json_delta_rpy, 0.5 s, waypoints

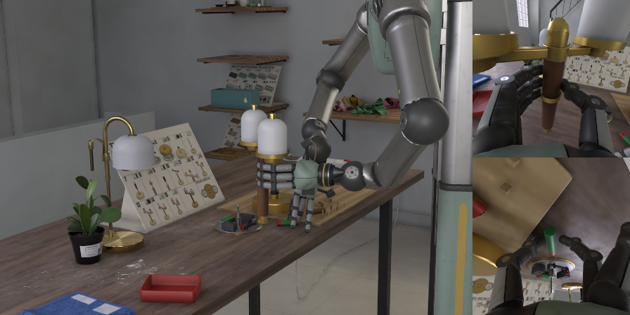R 351 -79 18, 33 6 -94, -26 96 -3, 25, tips 0 -23 145, 23 103 129, 0 20 146, -23 102 129. L 401 211 236, 99 -17 -1, -17 -99 1, 22, tips 0 21 144, 23 -19 146, 0 -19 146, -23 -21 146. Base. Camera 194 1964 653, 15 -97 -21, -99 -15 -2

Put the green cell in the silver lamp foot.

{"right": {"position": {"x": 0.5, "y": -0.6, "z": -0.1}, "rotation": {"roll": 0.1, "pitch": 0.1, "yaw": 0.0}, "grip": 0.01, "thumb": {"thumb_x": 0.0, "thumb_y": 8.6, "thumb_z": 0.0}, "index": {"index_x": 0.0, "index_y": 0.1, "index_z": -0.1}, "middle": {"middle_x": 0.0, "middle_y": -6.6, "middle_z": 0.5}, "ring": {"ring_x": 0.0, "ring_y": -0.1, "ring_z": 0.1}}, "left": {"position": {"x": -0.4, "y": -0.3, "z": 2.0}, "grip": 0.06, "thumb": {"thumb_x": 0.0, "thumb_y": -28.4, "thumb_z": -12.9}, "index": {"index_x": 0.0, "index_y": 16.7, "index_z": -6.4}, "middle": {"middle_x": 0.0, "middle_y": 17.0, "middle_z": -7.0}, "ring": {"ring_x": 0.0, "ring_y": 17.6, "ring_z": -6.4}}, "base": {"forward": 0.0, "left": 0.1, "turn_left": 0.0}}
